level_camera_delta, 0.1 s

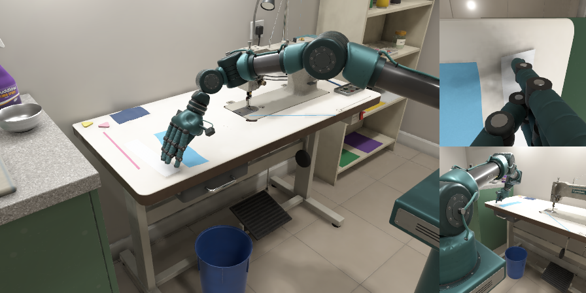R -140 571 941, -43 83 -36, -64 -56 -53, 0, tips 0 18 144, 35 7 155, 12 25 158, -12 23 158, -35 10 155. Camera 1365, 0 50 87, 100 0 0

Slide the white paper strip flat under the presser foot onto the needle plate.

R499519504498498502500t500518485i500504501m500493499r500489499l500499500
